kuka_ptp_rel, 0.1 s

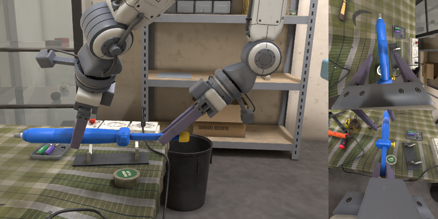R joints -25 44 133 22 -45 -2, 737 -46 545, 74 4 -67, 6 -100 0, 15. L joints -9 59 72 54 32 156, 907 -21 567, 37 -49 -79, 6 -84 54, 65. Torso joints 387. Camera 696 609 780, 6 -96 -26, -100 -7 1

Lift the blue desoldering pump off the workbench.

R: PTP_REL {A1 -0.06, A2 0.04, A3 0.12, A4 0.00, A5 -0.36, A6 0.09}
R: GRIP(0.0)
L: PTP_REL {A1 -0.39, A2 1.57, A3 -2.17, A4 -0.82, A5 0.12, A6 1.26}
